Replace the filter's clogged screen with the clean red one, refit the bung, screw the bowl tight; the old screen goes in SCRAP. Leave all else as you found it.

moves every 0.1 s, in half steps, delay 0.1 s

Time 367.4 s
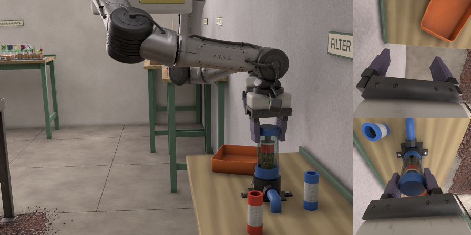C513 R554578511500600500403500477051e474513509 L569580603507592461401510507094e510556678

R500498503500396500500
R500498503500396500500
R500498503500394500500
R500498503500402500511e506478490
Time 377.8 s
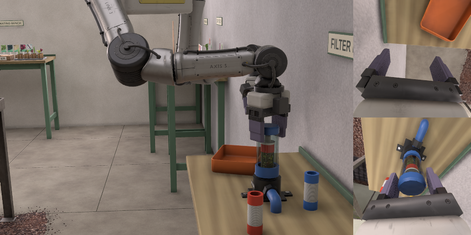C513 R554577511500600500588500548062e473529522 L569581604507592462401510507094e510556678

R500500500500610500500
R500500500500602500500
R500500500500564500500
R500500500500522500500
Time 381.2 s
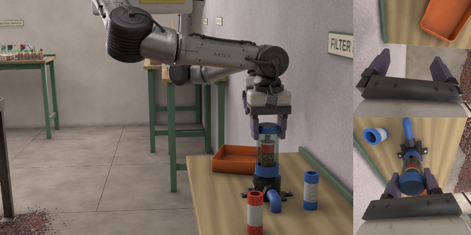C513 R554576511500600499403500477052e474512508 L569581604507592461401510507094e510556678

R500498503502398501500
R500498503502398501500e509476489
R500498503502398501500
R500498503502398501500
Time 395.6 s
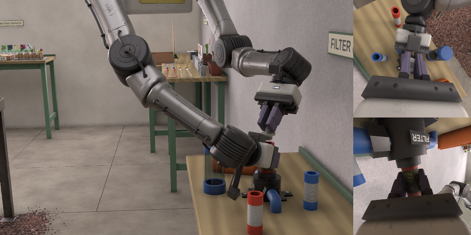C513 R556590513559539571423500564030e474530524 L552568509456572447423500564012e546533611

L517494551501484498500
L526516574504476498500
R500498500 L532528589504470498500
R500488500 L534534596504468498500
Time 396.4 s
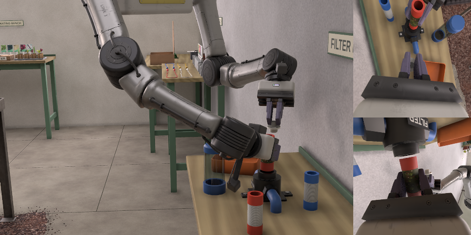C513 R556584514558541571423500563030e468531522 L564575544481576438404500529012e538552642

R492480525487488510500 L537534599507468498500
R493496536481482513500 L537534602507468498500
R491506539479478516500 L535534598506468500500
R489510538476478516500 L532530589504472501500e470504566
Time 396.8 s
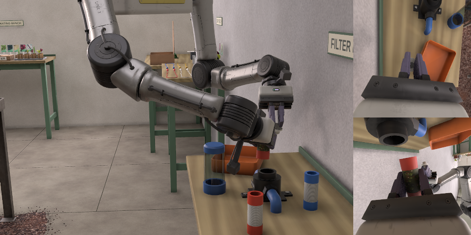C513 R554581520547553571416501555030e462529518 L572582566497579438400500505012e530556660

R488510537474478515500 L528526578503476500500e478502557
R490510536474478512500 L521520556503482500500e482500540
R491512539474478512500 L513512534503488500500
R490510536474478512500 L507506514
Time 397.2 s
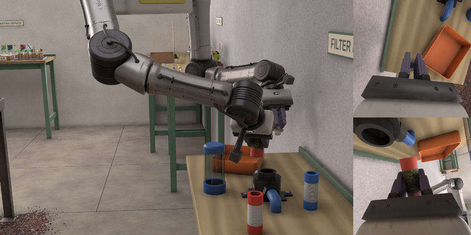C513 R551583528529571565408501540030e462526515 L577587581506580440401500489012e524557672

R490510536474476509500
R490510536472476508500
R492510538472478508500
R493510536474478507500
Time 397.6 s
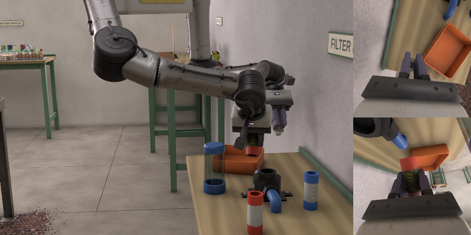C513 R549585536513584552403501523030e464524514 L578588582507580441401500488012e524557673

R492510535472478505500
R492510535471478504500
R492510535472478502500
R493508536472478502500e522492502
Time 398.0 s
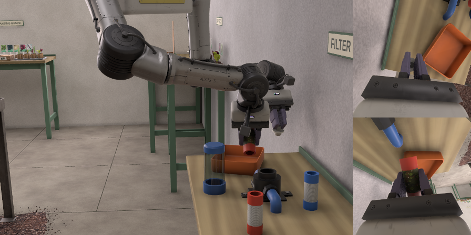C513 R547588544503594534400501507030e468523515 L577588582507580441401500488012e524557673

R493508536472478502500
R494508535472478500500
R494508535471478497500
R494508535471478497500 L499500502
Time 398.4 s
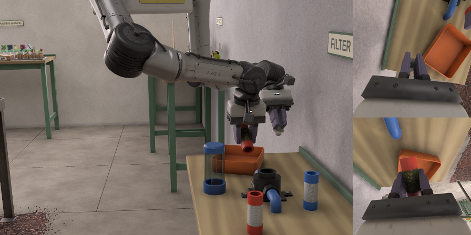C513 R546590553499599510401500488030e474523517 L578588582507580441401500488012e524557673

R494508535473478495500
R496506536473478495500
R494506535472478492500
R497506534474478491500
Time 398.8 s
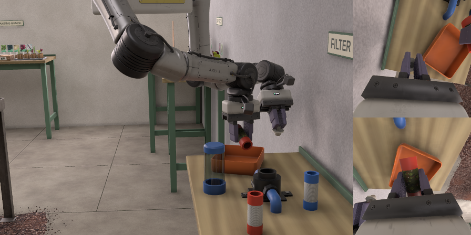C513 R545591559502600492404500473030e477523519 L577588582507580441401500488012e524557673

R497506534474478491500
R497506531475480492500
R497504529480484493500
R499504520487488494500
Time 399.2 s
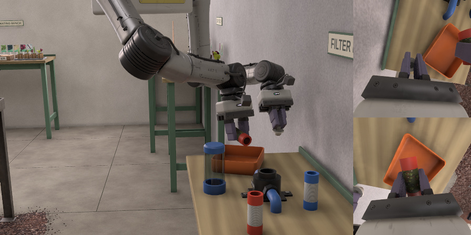C513 R544592566512596474409500458030e482525523 L577588582507580441401500488012e524557673

R500502513491492495500
hold
hold
hold
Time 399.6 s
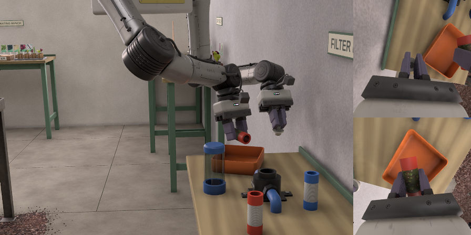C513 R544593569516594469411500454030e483526526 L577588582507580441401500488012e524557673

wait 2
R500512500
R500528500
R500548500
R500560500
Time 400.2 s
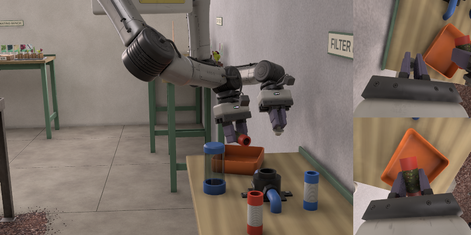C513 R544596569516594469411500454030e483527527 L577588582507580441401500488012e524557673

R499556502
R500542500
R500528500
R500520500500500500518
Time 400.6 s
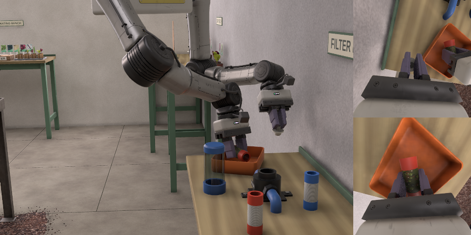C513 R544607569516594469411500454030e483531531 L577588582507580441401500488012e524557673

R500512500
hold
hold
hold
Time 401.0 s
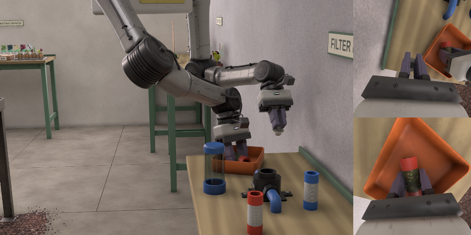C513 R544610568516594469411500454038e483532532 L577588582507580441401500488012e524557673

hold
hold
hold
hold
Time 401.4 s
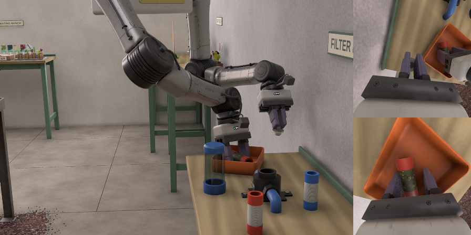C513 R544610569516594469411500454048e482532532 L577588582507580441401500488012e524557673

R500488500
R500474500498500499500
R501452498
R503432497497498497514
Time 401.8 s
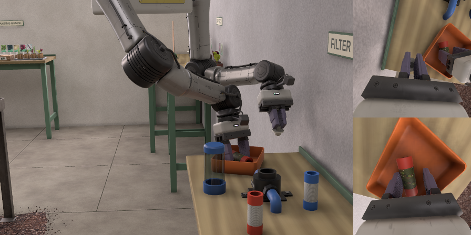C513 R544607569516594469411500454048e482531531 L577588582507580441401500488012e524557673

R502422486496496499500
R502424470494496498500e502460457
R504444443493496496500
R506464421493496496500
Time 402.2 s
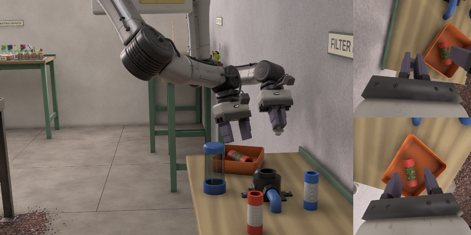C513 R544592566519592467412500452057e483524524 L577588582507580441401500488012e524557673

R506476406493496496500
R507482396493494496500
R506486393491494495500
R502488395491496495500
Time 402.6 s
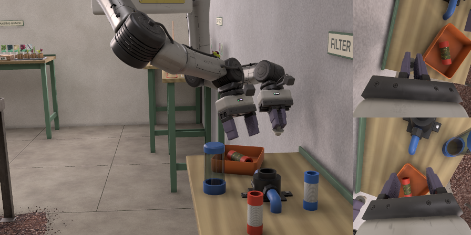C513 R546585546523590462414500449062e477516513 L577588582507580441401500488012e524557673

R498490397493496496500
R497490395494494495500
R494492395492494494500
R489494394491496495500
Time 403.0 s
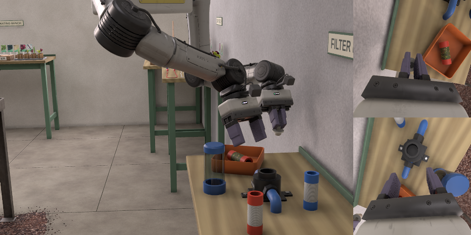C513 R546583520528586458416500445062e467507503 L577588582507580441401500488012e524557673

R487496398493496496500
R485494396494496495500
R485494396492496494500
R482496396492494494500
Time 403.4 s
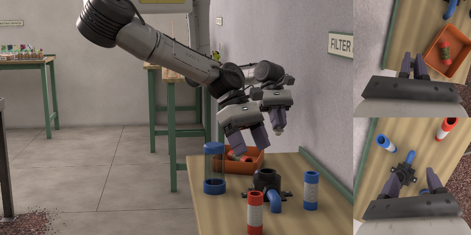C513 R544582500532583455418500443062e461503499 L577588582507580441401500488012e524557673

R480498400494494495500
R480498400493496496500e479480488
R482498409493496496500e488482490
R485498422495496496500
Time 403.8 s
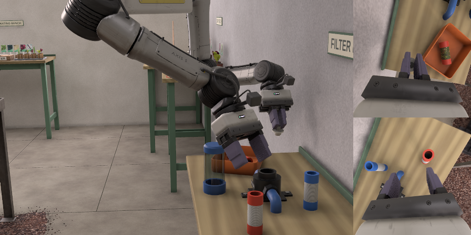C513 R540581478537579451420500440062e455499496 L577588582507580441401500488012e524557673

R487500444497498497500
R493500468
R497500487498500499500
hold
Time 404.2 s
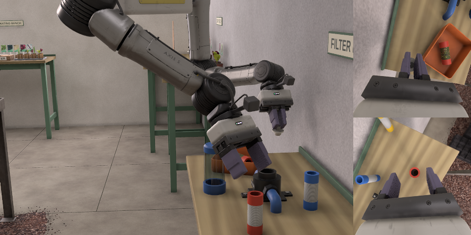C513 R537581464539577450421500438062e453497495 L577588582507580441401500488012e524557673

hold
R500500500
R501502498500500500492
R504508495
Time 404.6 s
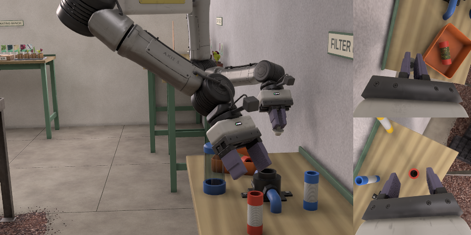C513 R537581464540577450421500438062e453497495 L577588582507580441401500488012e524557673

R506518492500500500486
R510534485
R514550480
R512554486
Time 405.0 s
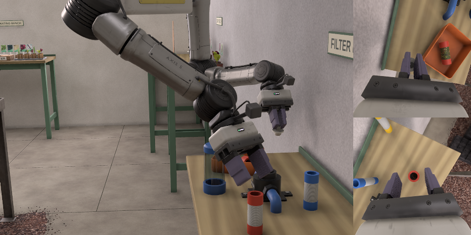C513 R539585462540577450422500438051e456500497 L577588582507580441401500488012e524557673

R506550492
R500540497
R500526500
R500512500
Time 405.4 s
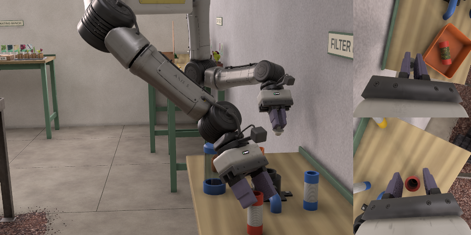C513 R540596460540577450422500438048e463507502 L577588582507580441401500488012e524557673

hold
hold
R500500500500500500470
hold
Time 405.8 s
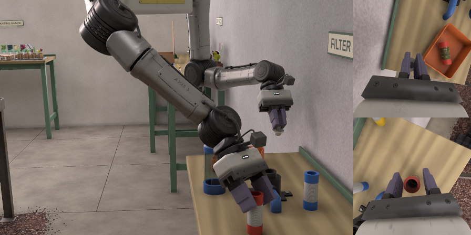C513 R540597460540577450422500438048e463508502 L577588582507580441401500488012e524557673

hold
hold
hold
hold
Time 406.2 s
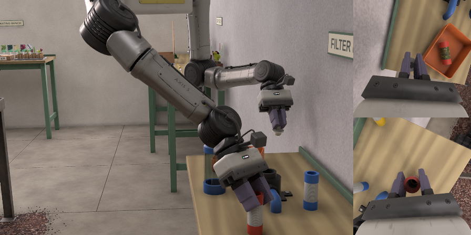C513 R540597460540577450422500438031e463508502 L577588582507580441401500488012e524557673

hold
hold
R500490500
R502476501
R504456508500498500500
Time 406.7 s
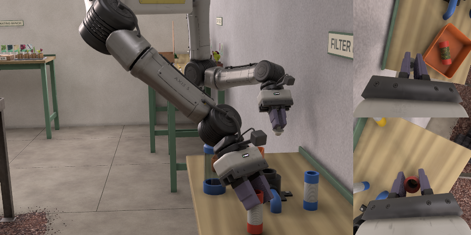C513 R540596460540577450422500438030e463508502 L577588582507580441401500488012e524557673

R509440521500494500500
R515438541500494500500
R523446563502492501500
R530460583500492500500
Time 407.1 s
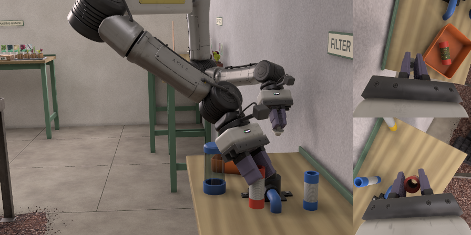C513 R543584467541577451424500435030e458501498 L577588582507580441401500488012e524557673

R532474592500492500500
R532480595500492500500
R534482594500494500500
R534482594500494500500
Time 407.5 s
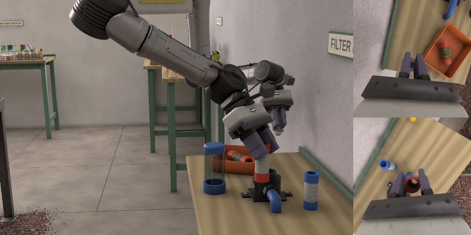C513 R550577489544577454428499430030e461500498 L577588582507580441401500488012e524557673

R532486592501492498500
R528494578501492498500e532506511
R521504562500494500500
R513512537500494500500
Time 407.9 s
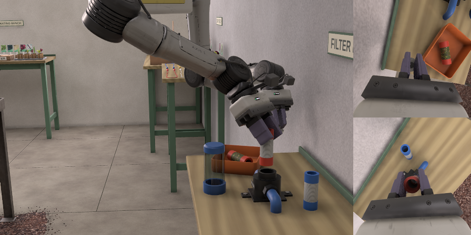C513 R555575505547577456432500427030e466501499 L577588582507580441401500488012e524557673

R504520517
hold
R500504500
hold
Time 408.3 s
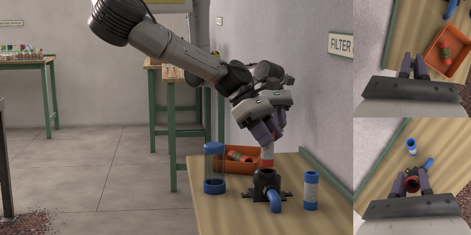C513 R557578509548577457433500426030e468503501 L577588582507580441401500488012e524557673

hold
R503506497506500508500
R505510491513500513500
R508512491513500513500
R505514494511500512500
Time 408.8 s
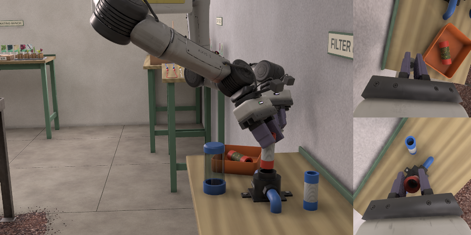C513 R557579508544581461433500426030e470502501 L577588582507580441401500488012e524557673

R503512497506500508500
R501508498
R500506500
R501504498
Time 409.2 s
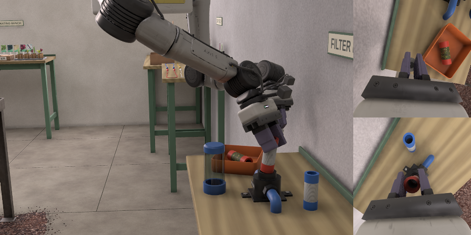C513 R558582507539585465433500426030e473501502 L577588582507580441401500488012e524557673

R501504498497500497500
R501502498494500495500
R495502503491500489500
R492502506487500484500
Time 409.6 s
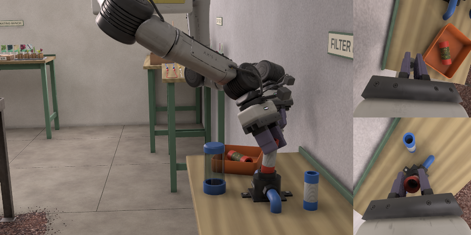C513 R558583507540584464433500426030e472503502 L577588582507580441401500488012e524557673

R492508506489500488500
R496514505495500493500
R497520503497500497500
R497522503
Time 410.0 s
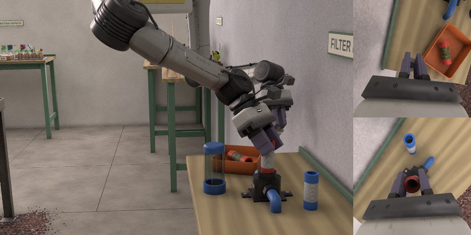C513 R557584508547578458433500426030e469506503 L577588582507580441401500488012e524557673

R497516503
hold
hold
R499508502500500500510
R500502503
